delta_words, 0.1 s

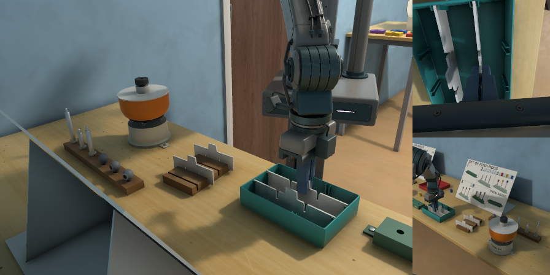R 167 366 541, 0 100 0, 73 0 68, 2. Camera 410, -2 43 90, 100 5 0

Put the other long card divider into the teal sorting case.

R down 3 tipaway 0 close 2
